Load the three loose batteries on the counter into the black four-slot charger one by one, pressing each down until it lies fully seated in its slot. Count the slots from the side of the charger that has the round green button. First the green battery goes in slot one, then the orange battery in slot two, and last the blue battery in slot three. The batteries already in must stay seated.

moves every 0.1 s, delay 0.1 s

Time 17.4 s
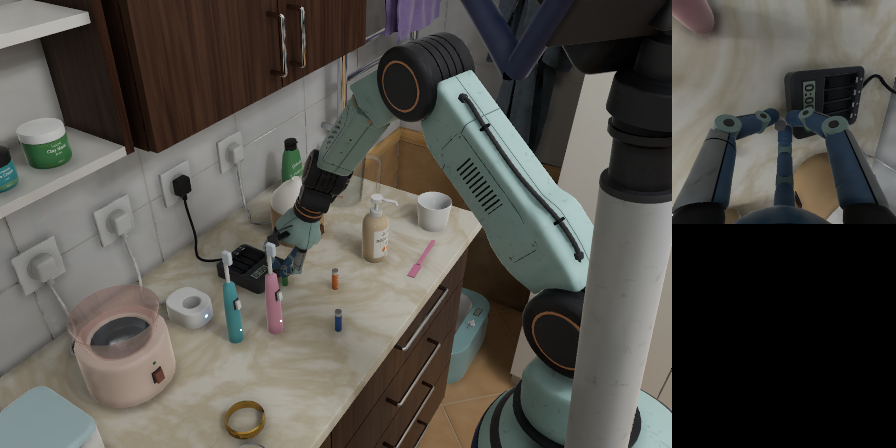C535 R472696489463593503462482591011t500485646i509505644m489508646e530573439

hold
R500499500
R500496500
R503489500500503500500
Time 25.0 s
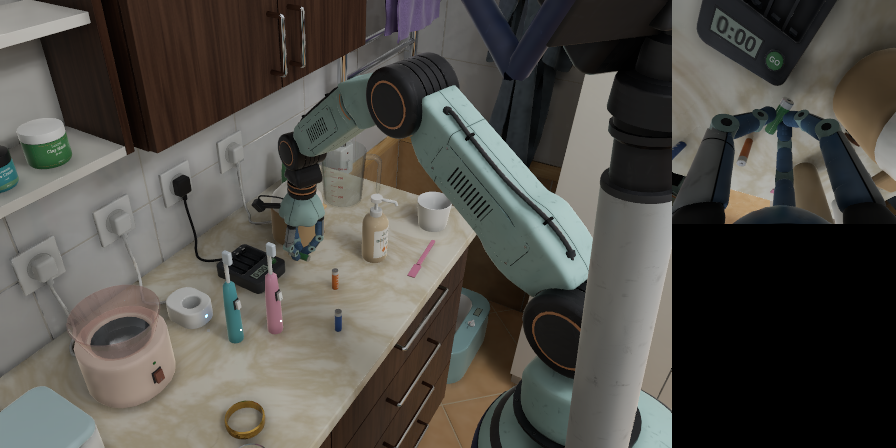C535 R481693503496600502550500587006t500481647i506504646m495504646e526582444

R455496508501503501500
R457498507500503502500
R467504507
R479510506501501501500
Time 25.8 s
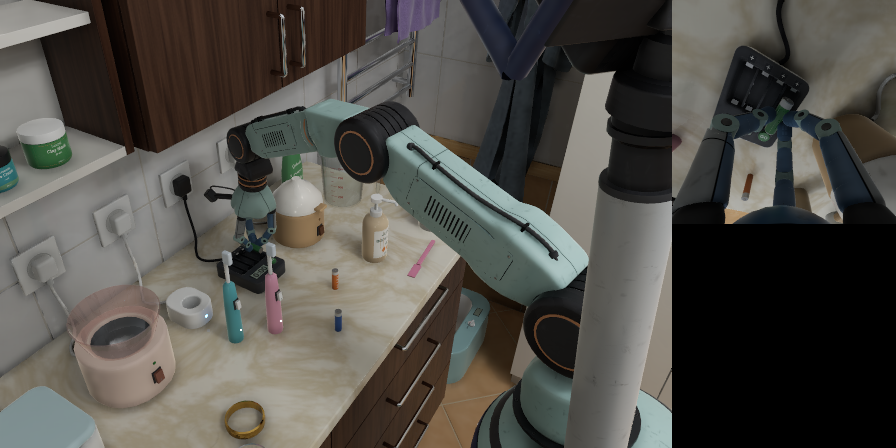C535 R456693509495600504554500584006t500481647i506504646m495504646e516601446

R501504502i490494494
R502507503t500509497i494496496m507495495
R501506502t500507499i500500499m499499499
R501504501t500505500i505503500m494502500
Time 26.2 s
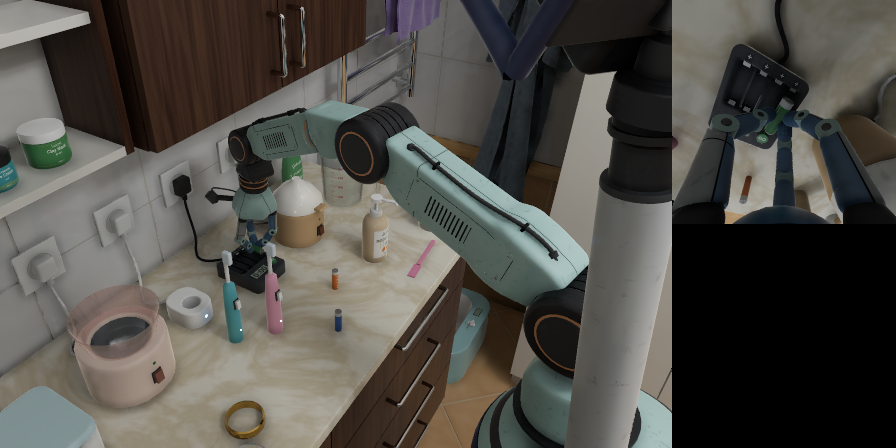C535 R456695509494600504554500584006t500481647i506504646m495504646e516601447

Rt500505499i505502500m494502500
Rt500505499i506501501m494501500
R500500500t500505498m495500500
Rt500501499i502500500m499500500
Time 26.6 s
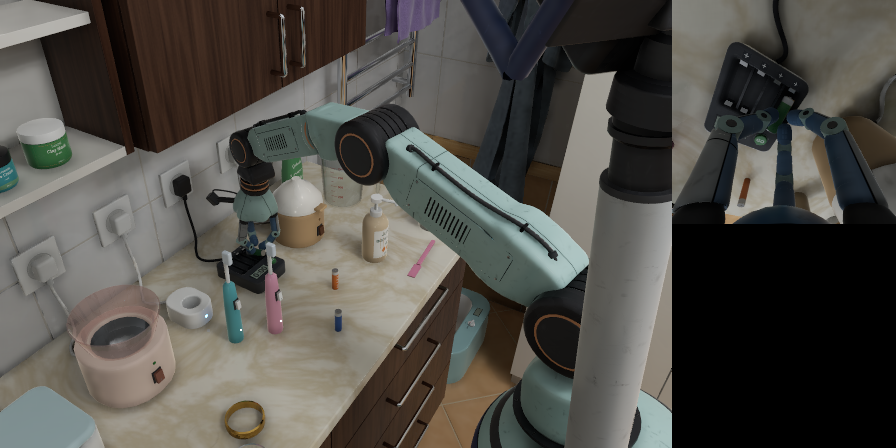C535 R457696510494600504554500584011t500486647i511507646m489507646e516602447

Ri500501500
Rt500499501i499500500
hold
Rt500498500i501500500m499501500
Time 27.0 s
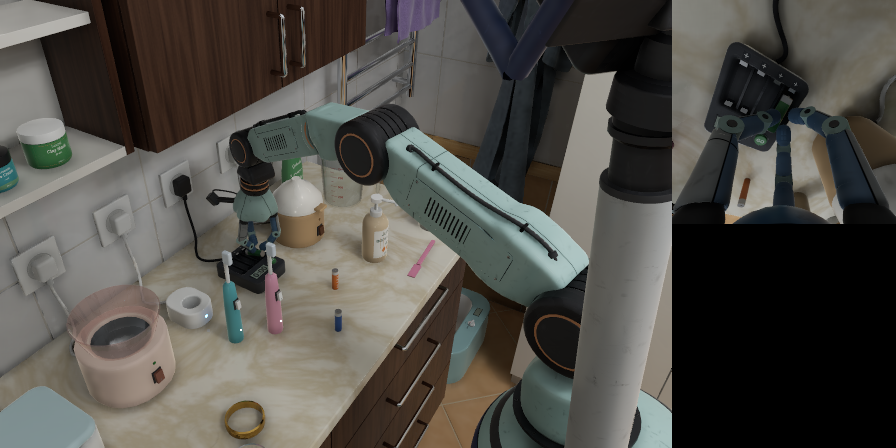C535 R457696510494600504554500584012t500487646i512507647m488507646e516602447

Rt500498500
Ri501501500
hold
Rt500497500i503502500m497502500
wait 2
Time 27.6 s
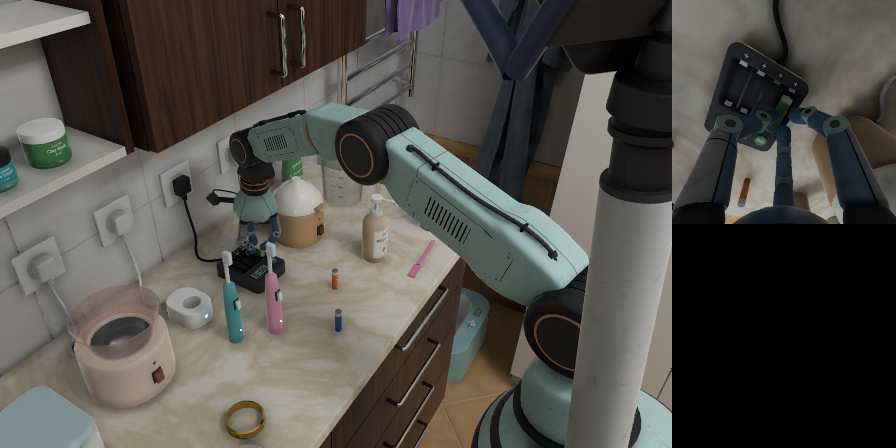C535 R457696510494600504554500584016t500484647i513508647m486508646e516602447

hold
hold
hold
R501493498503493502500
R502487497506485504500t500505500i496497500m504498500
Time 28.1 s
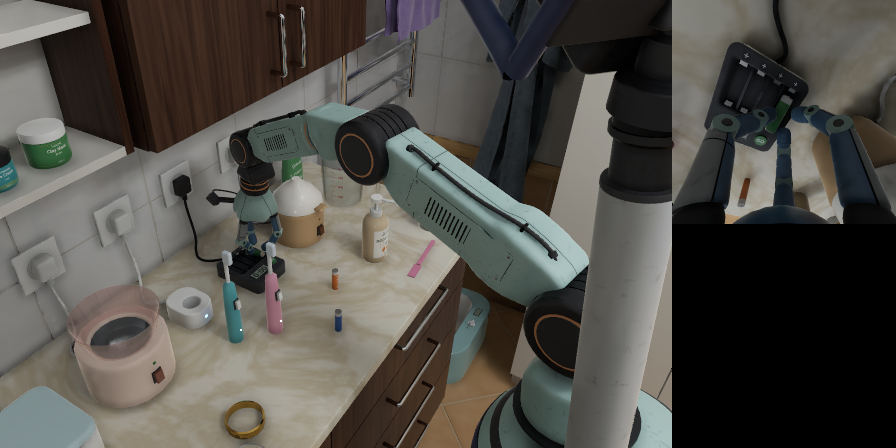C535 R457696509494600504553500585021t500482647i516509647m484509646e516602447

R503490496507483505500
R502497496507484505500t500505500i495497500m504498500
R502500497507484505500t500505500i495497500m504497500
R502500497507483504500t500505500i495497500m504497500
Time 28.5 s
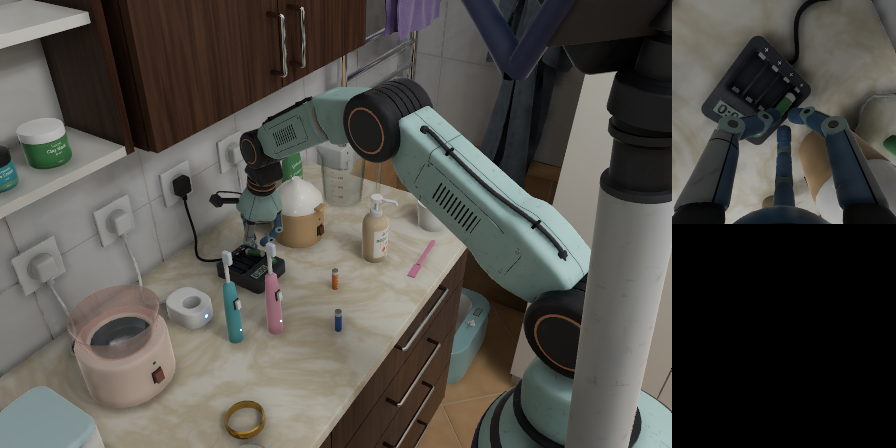C535 R457692508484598512530493595011t500487647i512506647m488507647e519591444

R503500496507483504500t500505500i495497500m504497500
R502501497507485505500t500505500i495497500m505498500
R501503499504491503500t500505500i495498500m505498500
R500505500i496498499m505497500
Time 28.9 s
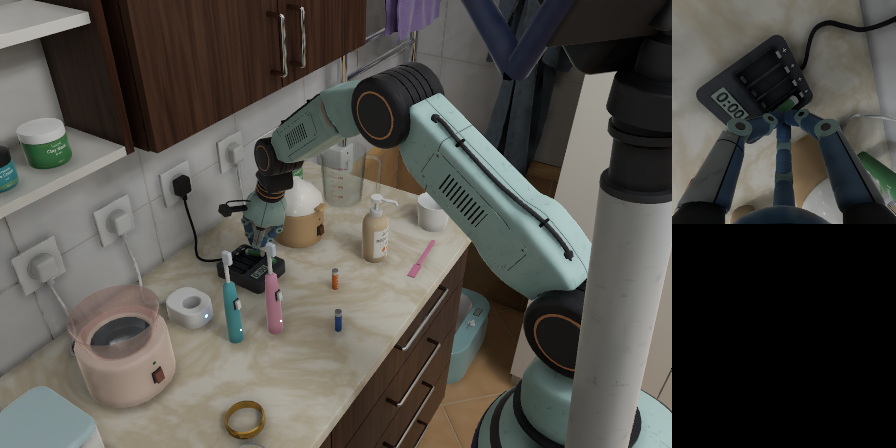C535 R458693507474595517508484598001t500492647i507504648m492505647e522584442

R497506501t500504498i494496497m505497498
R496505502t500506497i493495496m506496496
R497505502i493496496m505497496
R497506501t500511495i487492492m511493493
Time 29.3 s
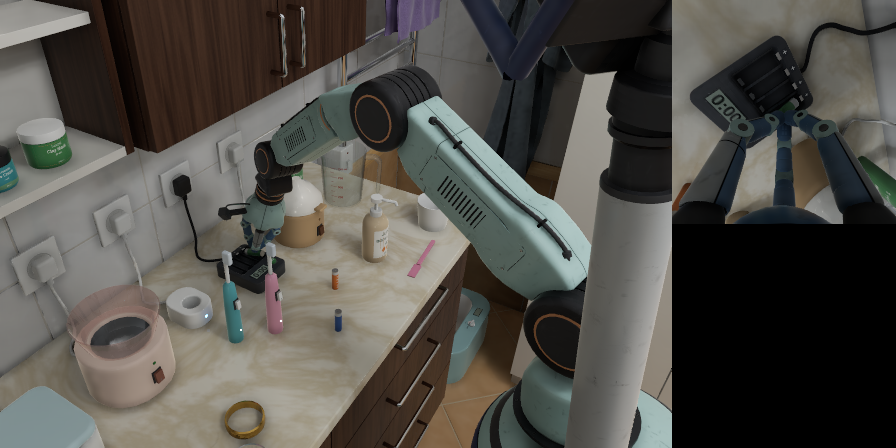C535 R457695507474595517507484599000t500493647i506504648m493505647e521586442

R498508501t500515492i481489487m517489488
R499510501t500515491i481488486m518488487
R500508501m517488488
Rt500513493i483489488m516490490
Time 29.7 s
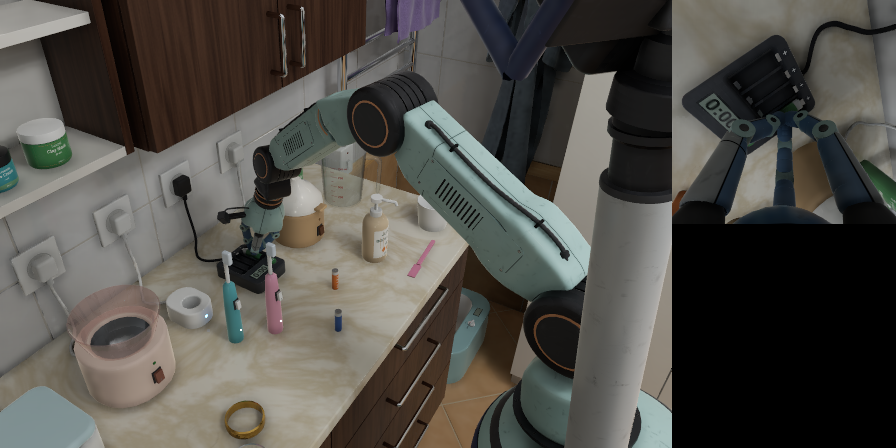C535 R456697508474595517507485599000t500495647i505504648m494505647e520588443

Rt500514492i481488487m517489488
hold
R500501500t500513492i483489488m516490489
R500495500t500511494i485490490m513491491
R503487499500499500500t500510495i487491492m512492493
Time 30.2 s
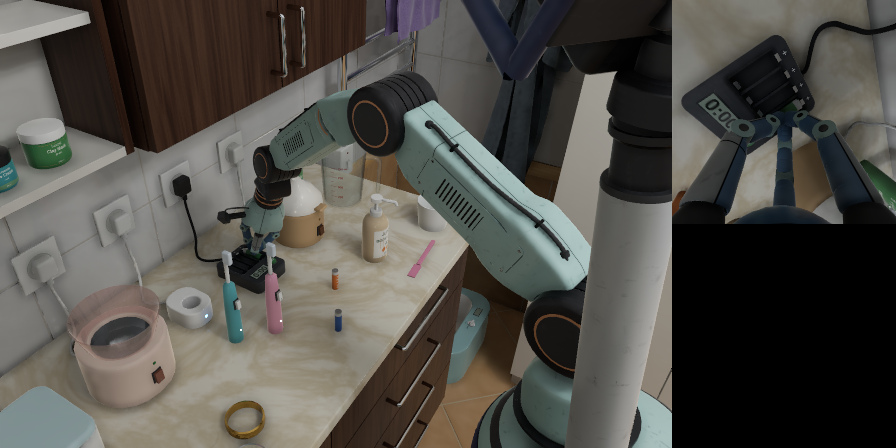C535 R456697508474595517507485599000t500495647i506504648m494505647e520588443

R517480493498497500500t500502497i494496494m505496495
R533477487497494500500t500488500i508504498m492504499
R543482485496491501500t500481501i517509499m483509500
R547489483494489502500t500486500i517510500m483510501
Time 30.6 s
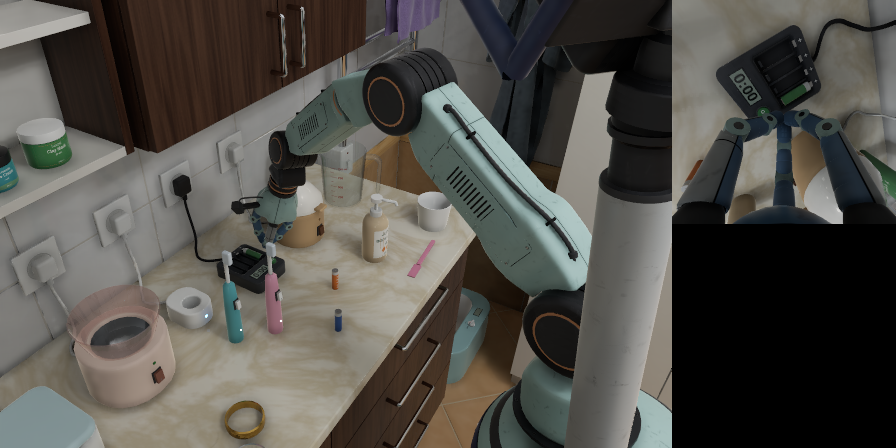C535 R466688504473595513501487599005t500489646i508505646m491505645e525579441

R547494482494487504500t500487500
R547495481496486506500m494503500
R545496480498486508500
R542497481500487509500
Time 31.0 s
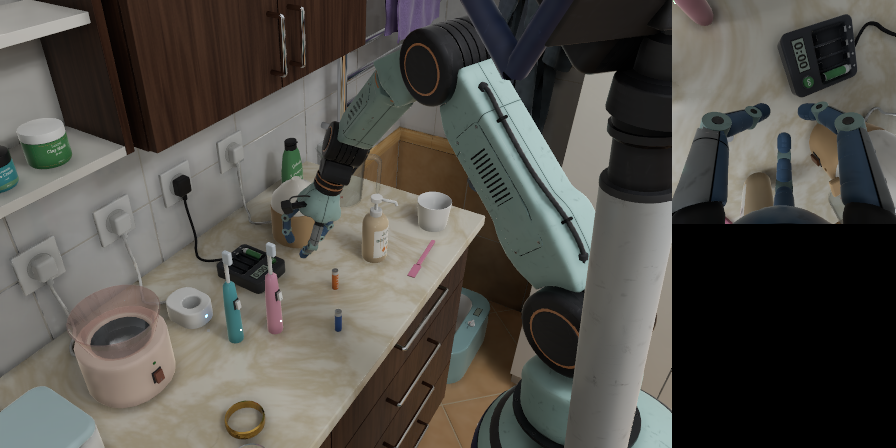C535 R486685495464593500482493598039t500473647i523514646m476514647e537568439

R537498484502489510500
R533499486505490511500
R529502488508491510500
R524507491509493509500
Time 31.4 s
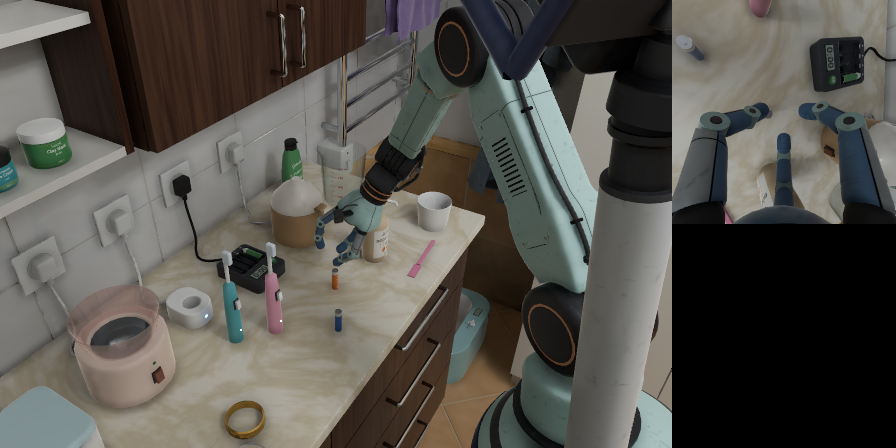C535 R501684488449586499468483593040t500472647i524514646m476514646e548561438

R514513494507496506500
R504517497505498502500
R500512499
hold
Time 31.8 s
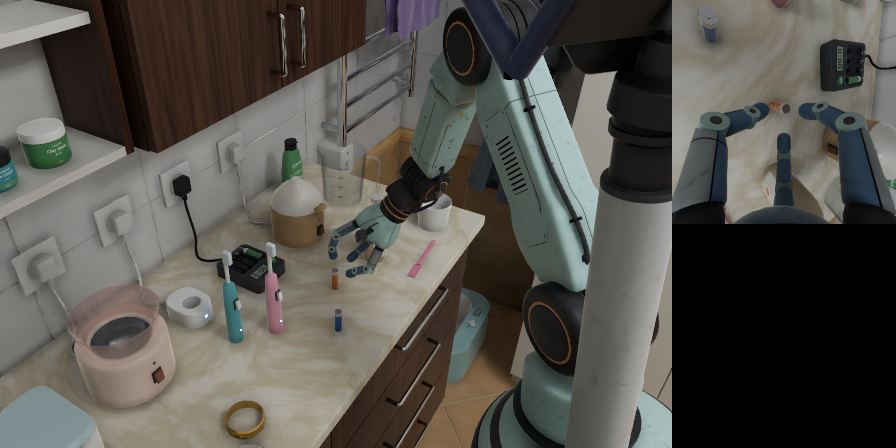C535 R506690485443582504465472589040t500472647i524514646m476514646e551562441

hold
R492507502
R484514503t500504499i497498500m503498500
R484514502i496498499m504498499
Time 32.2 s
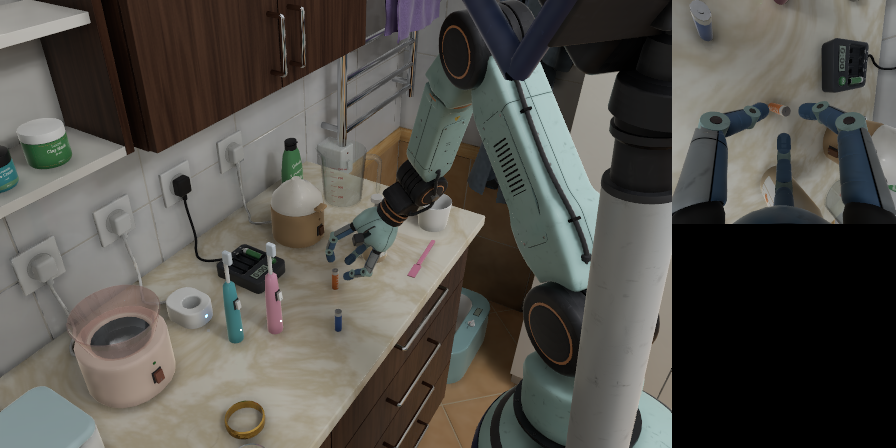C535 R504692486443582504465472589040t500472647i524514646m476514646e550563442

R489509501t500503500i498499500m503499500
R495504500t500503499i497498499m504498499
Rt500499500i501500500m499500500
Rt500500501i500500501m499500501
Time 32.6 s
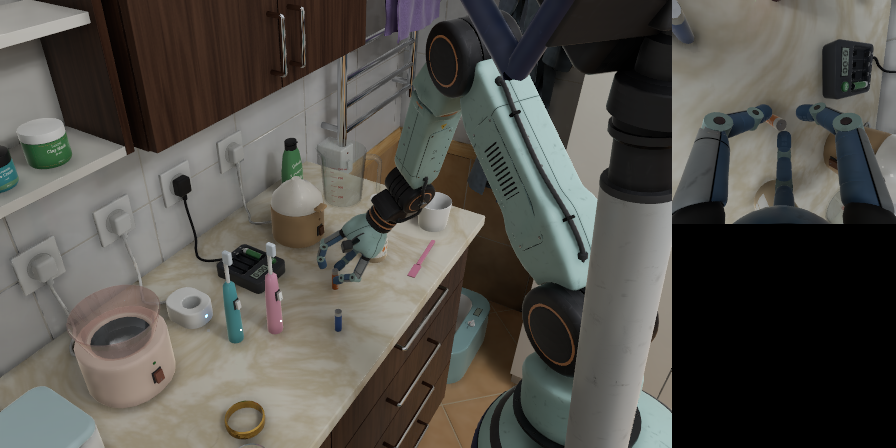C535 R500695486443582504465472589031t500476646i520512646m480512646e546567444

Rt500504501i497498501m504498501
Rt500502500i499500500m501500500
Rt500505498i494496498m507496498
Rt500505500i496497500m505497500
Ri497498501m503498501
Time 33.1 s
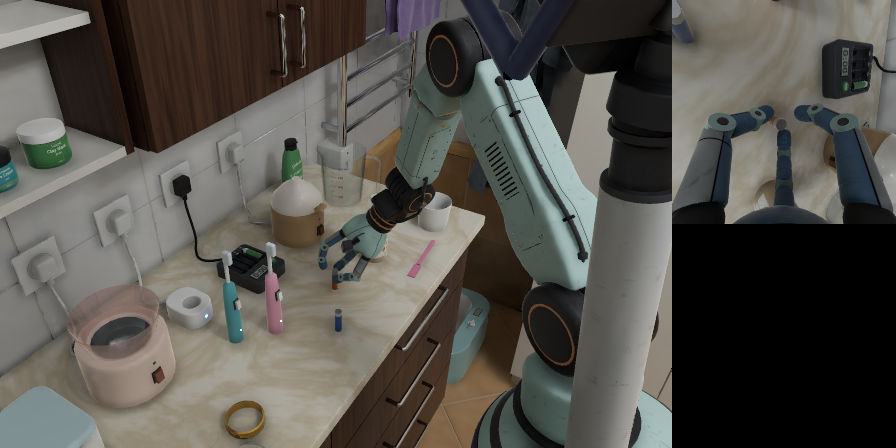C535 R500695486443582504465472589027t500479646i519511646m482511646e546567444

Rt500503501i497499501m503498501
Rt500501500i499500500m501499500
Rt500504498i494497497m506496497
Rt500505498i494496497m507496497
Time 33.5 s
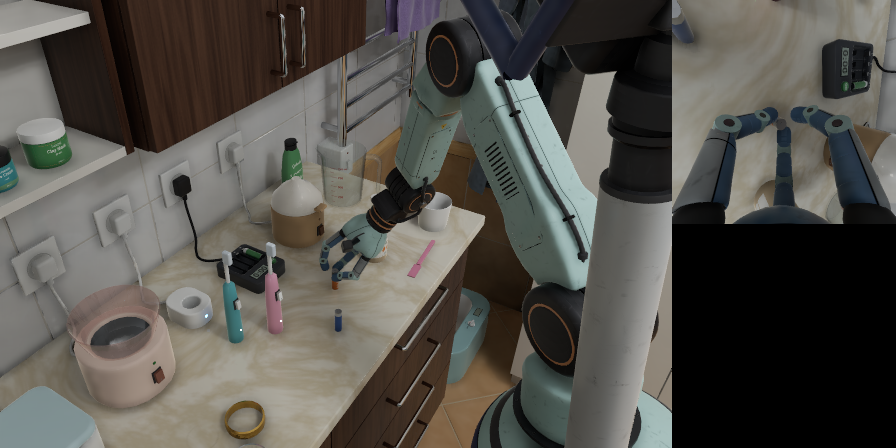C535 R500695486443582504465472589018t500483647i515509647m486508647e546567444

Ri495497498m506497497
Rm504497498
Rm503496498
hold
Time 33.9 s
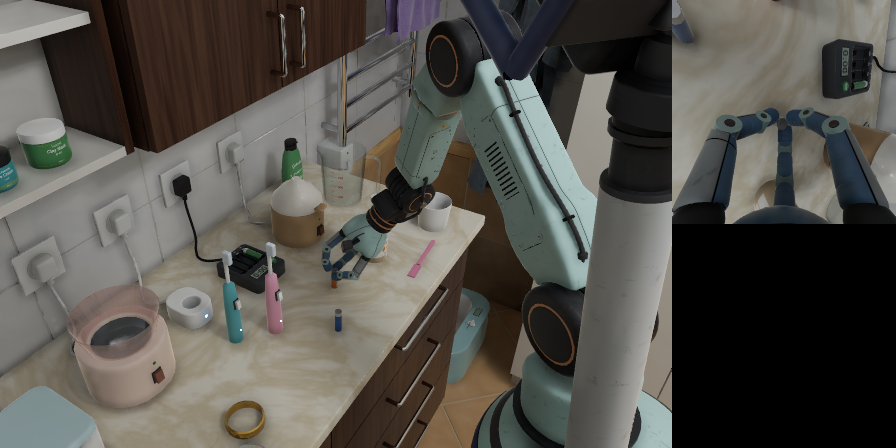C535 R500695486443582504465472589011t500485646i510506644m489508646e546567444

Rt500503499i499500500m502496499
R499501500500500499500t500502499i501500500m501496499
R497502500500500498500
R493501500500500495500
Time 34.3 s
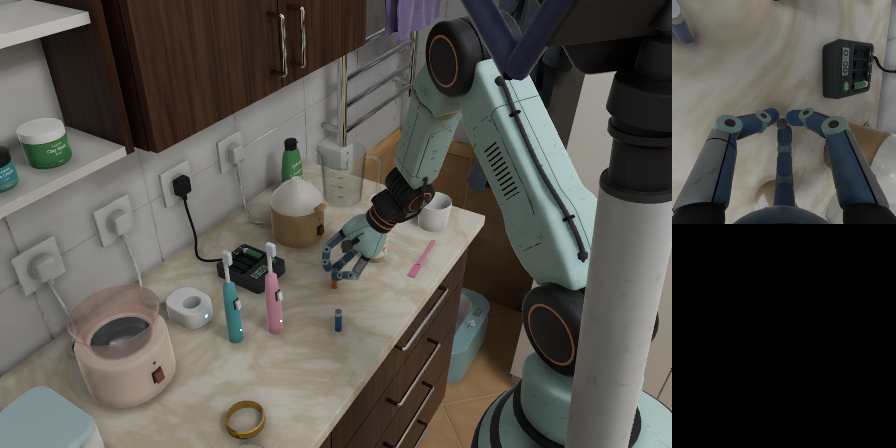C535 R500696486444582504465472589012t500485646i510506645m488508646e546567444

R490501500499500491500
R487502500499500488500
R485503500499500487500t500503499i499500500
R484505500499500485500i498499500
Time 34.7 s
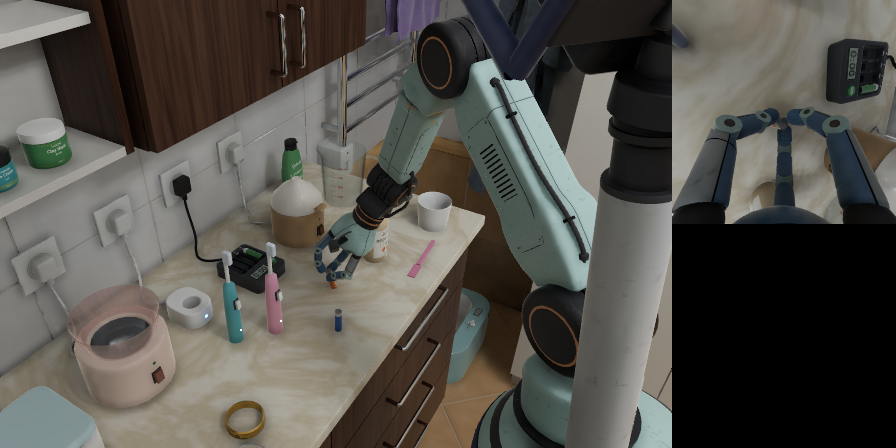C535 R496696487454589503462477590012t500485646i511506645m488508646e542566441

R484507501499500484500i498499499m502495498
R485509501499500485500i498499499
R488510501499500485500t500504498m503495498
R491510501500501486500i499500500
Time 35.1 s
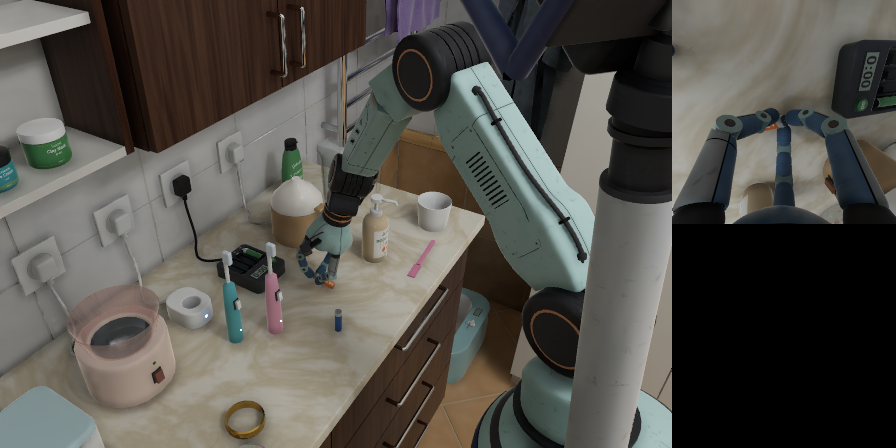C535 R490699487475597501457488590011t500485646i510505644m488507646e534570440

R493509500500501489500t500503499m502497499
R495508500499500491500t500501500m501499500
R497506500500500493500t500498500i501500500m499501500
R499502500t500496500i503502500m497502500
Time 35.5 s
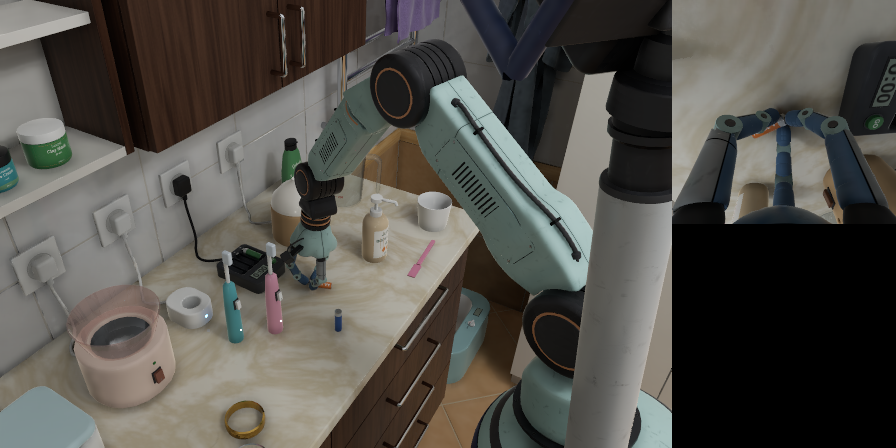C535 R487704487493600500456497590011t500485646i509505644m488507646e527576440

R500497500500501499500t500494500i505503500m495502499
R503493501499507500500t500491500i510506501m491505500
R506490501499514500500i510506502
R507492501499517500500
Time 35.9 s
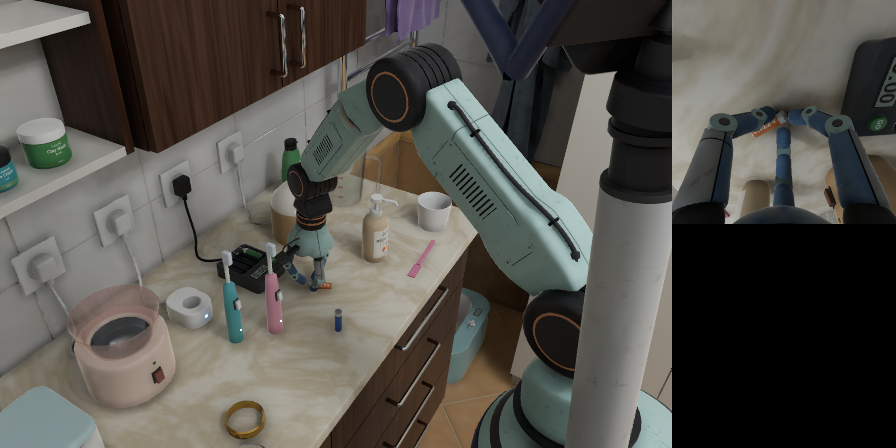C535 R487703488496600500460498592022t500479646i514508644m483509646e527576440

R507495502499517500500i504503501
R507498502499517500500t500499501i502501501
R507499502500517500500
R507499502500517500500
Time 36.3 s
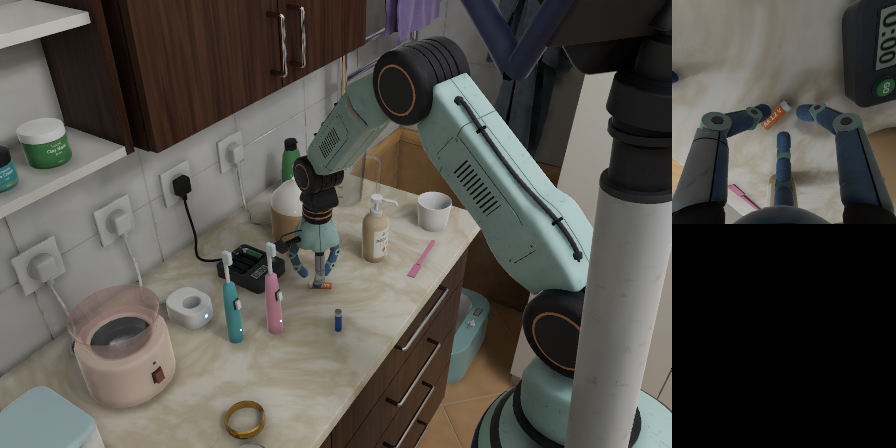C535 R491700488496600500485500599035t500474646i521513646m478512646e529574440

R506499501499515500500i501500500m500501500
R504499501499509500500
hold
R500500500
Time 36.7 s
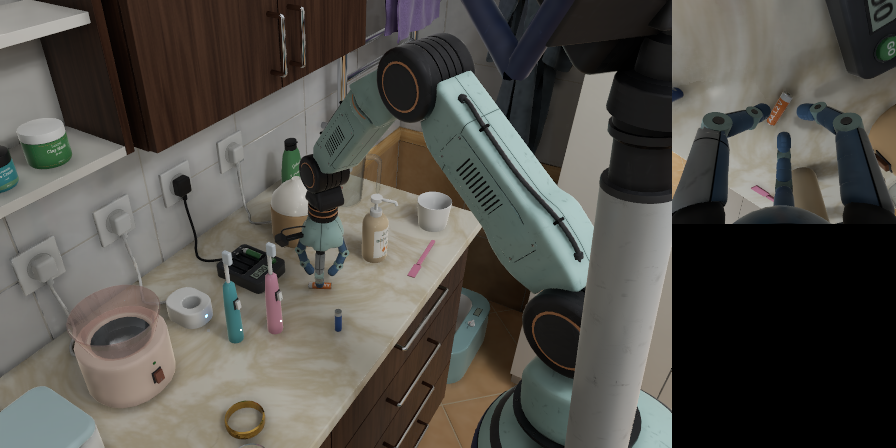C535 R493700489496600500507500600036t500474647i522513647m478513646e530573440

hold
R500501500
R499507500
R499512500
R499512500
